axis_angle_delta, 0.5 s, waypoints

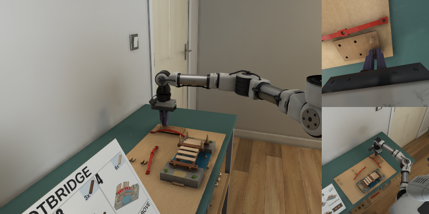R 837 -248 38, 0 0 -100, 100 -1 0, 9. Base. Camera 416 765 529, 37 -86 -35, -92 -39 -3

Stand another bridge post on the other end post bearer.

position: -1.1 2.2 4.3; rotation: 0.81 -0.34 0.48 0.1; gripper: 0.7
